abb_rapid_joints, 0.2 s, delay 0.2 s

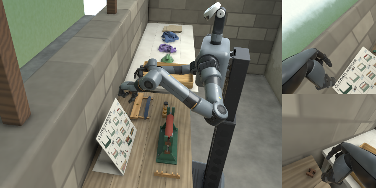R joints 11 23 -14 81 -4 -55 78, 638 -339 139, 27 23 -94, 66 -75 0, 26, tips 17 17 123, 26 76 125, 6 44 75, -13 40 67. L joints -27 64 51 121 90 -69 -9, 444 499 497, 26 -7 -96, -93 24 -27, 18, tips 17 -22 123, 26 -70 125, 6 -43 74, -13 -40 67. Torso joints 824. Base. Camera 68 1548 1225, 23 -81 -53, -96 -29 2
T_ROB_R: MoveAbsJ [11.3,22.9,-14.1,81.3,-3.6,-55.0,78.0], vmax, fine, tool0;
T_ROB_R: g_MoveTo 26.2;
T_ROB_R: Set_thumb [16.9,17.0,123.3];
T_ROB_R: Set_index [26.1,75.6,124.8];
T_ROB_R: Set_middle [5.6,43.8,74.5];
T_ROB_R: Set_ring [-13.1,40.4,66.5];
T_ROB_L: MoveAbsJ [-26.9,63.9,51.5,121.0,90.4,-69.0,-8.9], vmax, fine, tool0;
T_ROB_L: g_MoveTo 18.4;
T_ROB_L: Set_thumb [16.6,-22.0,123.2];
T_ROB_L: Set_index [25.7,-70.4,124.6];
T_ROB_L: Set_middle [5.6,-43.4,74.4];
T_ROB_L: Set_ring [-13.1,-40.5,66.8];
Set_torso [823.7];
Set_base [0.0,0.0,0.0];

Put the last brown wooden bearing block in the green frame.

T_ROB_R: MoveAbsJ [20.0,14.7,-15.4,58.4,-15.1,-46.1,97.0], vmax, fine, tool0;
T_ROB_R: g_MoveTo 26.5;
T_ROB_R: Set_thumb [17.0,16.9,123.3];
T_ROB_R: Set_index [26.2,75.5,124.8];
T_ROB_R: Set_middle [5.6,43.7,74.2];
T_ROB_R: Set_ring [-13.3,40.3,66.0];
T_ROB_L: MoveAbsJ [-26.9,63.9,52.0,121.7,89.7,-68.9,-7.8], vmax, fine, tool0;
T_ROB_L: g_MoveTo 18.7;
T_ROB_L: Set_thumb [16.7,-22.0,123.3];
T_ROB_L: Set_index [25.8,-70.3,124.6];
T_ROB_L: Set_middle [5.6,-43.4,73.8];
T_ROB_L: Set_ring [-13.1,-40.5,66.9];
